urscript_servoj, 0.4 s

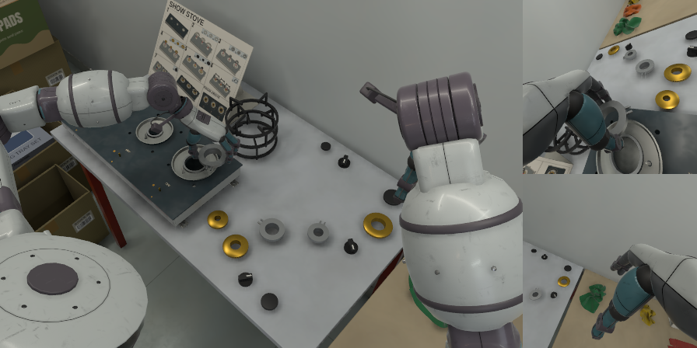R joints 136 36 -51 95 72 -115 48, 718 -171 582, 0 0 -100, 100 0 0, 119, tips 21 -14 152, 30 130 154, 6 130 155. L joints 123 83 -92 110 103 -53 -24, 658 419 137, 2 -1 -100, -70 71 -2, 78, tips 22 -9 153, 30 -106 155, 5 -107 154. Torso joints 366. Base. Camera 188 -366 1183, 40 48 -78, 77 -63 1
servoj([2.3687, 0.6326, -0.8908, 1.6538, 1.2530, -2.0016, 0.8406]) # right
rq_move(0) # right
set_thumb([0.021, -0.014, 0.152]) # right
set_index([0.030, 0.130, 0.154]) # right
set_middle([0.006, 0.130, 0.155]) # right
servoj([2.1454, 1.4548, -1.6121, 1.9198, 1.8014, -0.9174, -0.4119]) # left
rq_move(89) # left
set_thumb([0.022, -0.009, 0.153]) # left
set_index([0.030, -0.106, 0.155]) # left
set_middle([0.005, -0.107, 0.154]) # left
set_torso([0.366])
set_base([0.000, 0.000, 0.0000])

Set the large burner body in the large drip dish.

servoj([2.3671, 0.6330, -0.8915, 1.6547, 1.2527, -2.0011, 0.8410]) # right
servoj([2.1528, 1.4445, -1.6389, 1.7596, 2.1353, -1.1554, -1.0549]) # left
rq_move(121) # left
set_thumb([0.022, -0.028, 0.152]) # left
set_index([0.029, -0.094, 0.155]) # left
set_middle([0.006, -0.099, 0.153]) # left
set_base([0.000, 0.000, -0.0002])
